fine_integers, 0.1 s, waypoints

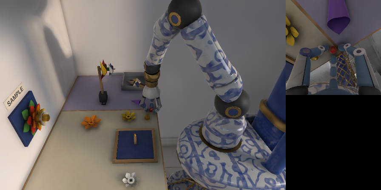R 294 -274 19, -1 0 -100, -96 -28 1, 32, tips 0 -24 147, 20 12 147, -21 12 147. Base. Camera 413 467 660, -8 -80 -59, -100 10 0
29393,-27392,1931,25065,-18883,-180,3174,0,-2371,14664,2049,1178,14685,-2108,1201,14652,0,0,0

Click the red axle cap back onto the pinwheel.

29423,-27302,1817,25208,-18825,-177,3176,0,-2487,14594,2055,1176,14691,-2102,1196,14657,-38,-47,2
